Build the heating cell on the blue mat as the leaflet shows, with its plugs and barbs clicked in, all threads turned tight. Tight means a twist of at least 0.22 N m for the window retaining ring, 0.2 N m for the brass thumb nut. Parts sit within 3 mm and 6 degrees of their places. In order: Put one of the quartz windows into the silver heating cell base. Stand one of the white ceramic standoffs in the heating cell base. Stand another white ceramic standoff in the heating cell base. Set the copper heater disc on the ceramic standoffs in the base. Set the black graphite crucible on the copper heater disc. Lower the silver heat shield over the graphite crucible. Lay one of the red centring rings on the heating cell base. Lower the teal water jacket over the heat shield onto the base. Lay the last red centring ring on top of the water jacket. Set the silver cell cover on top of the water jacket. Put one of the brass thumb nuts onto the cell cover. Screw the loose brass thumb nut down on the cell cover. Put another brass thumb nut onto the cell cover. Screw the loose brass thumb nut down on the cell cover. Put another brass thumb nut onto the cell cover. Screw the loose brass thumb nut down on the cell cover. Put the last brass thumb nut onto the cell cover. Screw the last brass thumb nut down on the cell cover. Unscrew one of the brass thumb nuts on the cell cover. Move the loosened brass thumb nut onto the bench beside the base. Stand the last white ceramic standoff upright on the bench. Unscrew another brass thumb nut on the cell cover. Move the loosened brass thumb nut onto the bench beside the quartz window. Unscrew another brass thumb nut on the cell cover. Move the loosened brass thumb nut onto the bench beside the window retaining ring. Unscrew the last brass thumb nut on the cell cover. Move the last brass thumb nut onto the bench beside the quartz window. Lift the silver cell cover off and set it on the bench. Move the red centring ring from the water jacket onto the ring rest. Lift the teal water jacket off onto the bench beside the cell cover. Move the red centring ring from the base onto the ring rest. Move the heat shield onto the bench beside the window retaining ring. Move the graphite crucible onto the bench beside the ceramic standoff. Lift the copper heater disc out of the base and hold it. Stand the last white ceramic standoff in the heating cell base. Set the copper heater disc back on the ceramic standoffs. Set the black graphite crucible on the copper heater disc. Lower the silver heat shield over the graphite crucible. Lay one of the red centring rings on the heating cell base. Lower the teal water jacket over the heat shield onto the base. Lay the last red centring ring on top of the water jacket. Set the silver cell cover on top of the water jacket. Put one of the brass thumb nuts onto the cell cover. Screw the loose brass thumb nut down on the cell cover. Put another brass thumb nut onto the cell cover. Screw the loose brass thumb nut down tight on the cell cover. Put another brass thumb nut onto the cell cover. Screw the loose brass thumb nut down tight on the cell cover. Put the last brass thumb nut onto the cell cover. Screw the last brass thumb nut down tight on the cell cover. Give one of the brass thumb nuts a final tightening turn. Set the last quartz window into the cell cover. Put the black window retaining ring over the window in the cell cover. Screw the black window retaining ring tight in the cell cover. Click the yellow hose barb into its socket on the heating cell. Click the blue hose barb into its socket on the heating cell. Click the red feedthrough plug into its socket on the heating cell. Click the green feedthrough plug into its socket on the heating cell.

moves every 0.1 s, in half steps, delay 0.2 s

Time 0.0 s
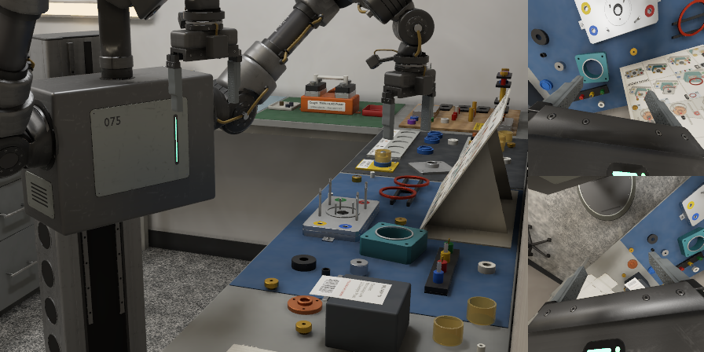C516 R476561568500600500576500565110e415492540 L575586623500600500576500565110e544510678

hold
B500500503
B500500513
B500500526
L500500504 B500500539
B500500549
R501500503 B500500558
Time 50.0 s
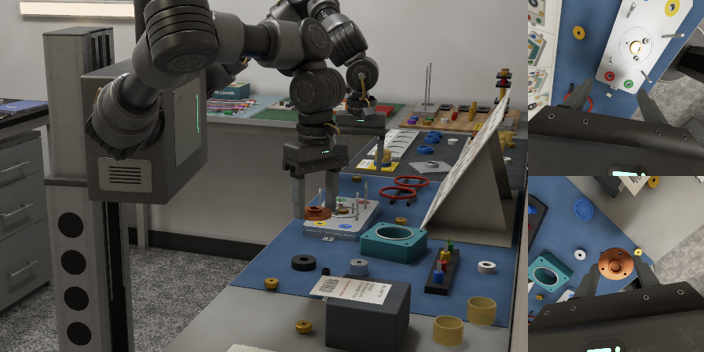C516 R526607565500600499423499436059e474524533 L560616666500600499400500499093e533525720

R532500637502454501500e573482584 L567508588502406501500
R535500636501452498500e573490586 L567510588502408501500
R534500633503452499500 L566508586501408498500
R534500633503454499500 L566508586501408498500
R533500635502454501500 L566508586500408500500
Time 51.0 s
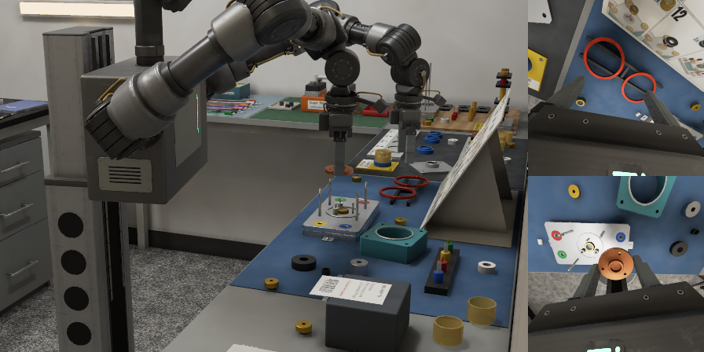C516 R543608635500600499500499400059e506520586 L595622712500600500515500401106e541542742

R513588542500484500500 L512546514
R506582511501494498500 L503530499
R501556498 L499516497
R496530498 L498504499
R498514499
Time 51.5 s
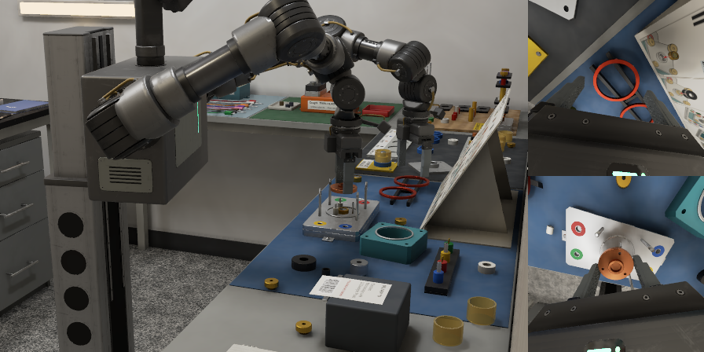C516 R546625647500600500515500401059e514531598 L598632716499600500534500406106e544550743

R498506499
hold
hold
hold
hold
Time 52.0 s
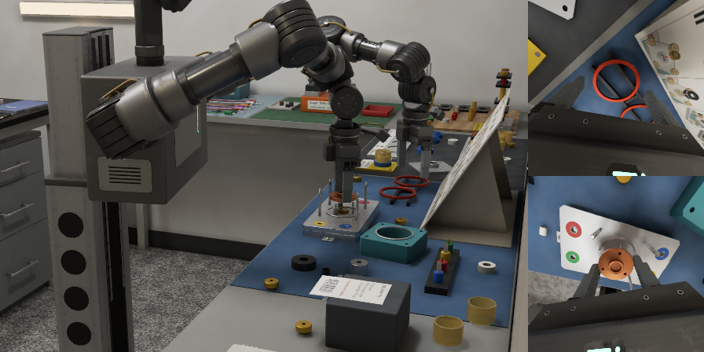C516 R546628647500600500515500401059e515533598 L598633716500600500534500406106e544550743

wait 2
R501498498
hold
R501500498
R501506498
R501508498
R500510500
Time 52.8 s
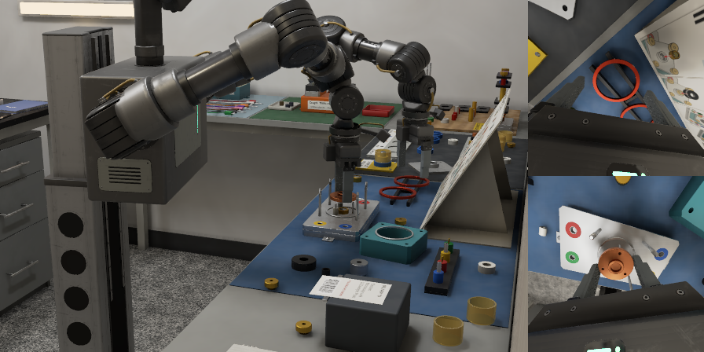C516 R546628646500600500515500401059e515533597 L598633716500600499534500406106e544550743

R500508500
R500508500
R500510500
R500510500
R500508500
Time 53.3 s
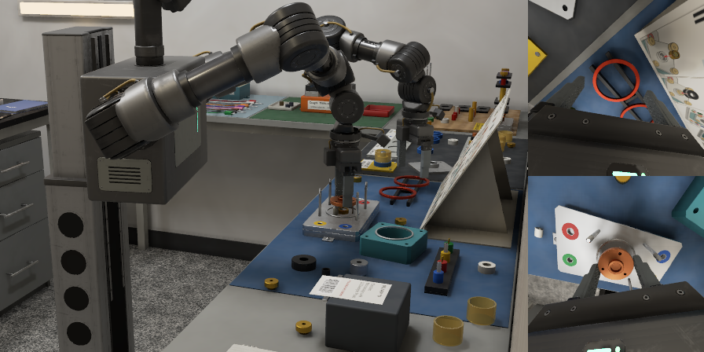C516 R546631646500600500515500401059e516535597 L598633716500600500534500406106e544550743

hold
hold
R500502500500500500510
hold
hold
hold
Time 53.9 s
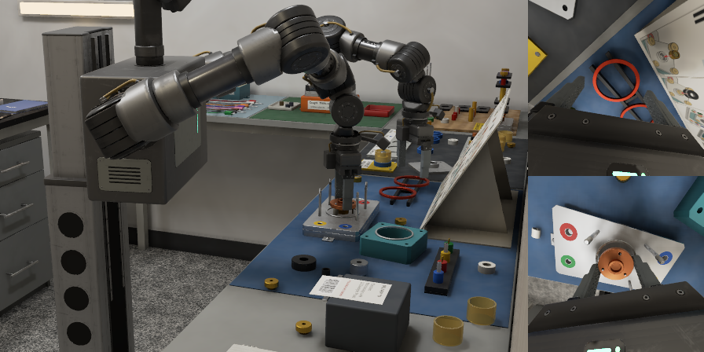C516 R546632646500600500515500401060e517535597 L598632716500600500534500406106e544550743

R500496500 L500496500
R498474499 L500474500
R499448497 L498450499
R495420487500506500500 L498442499
R493408469500512500460 L498450499
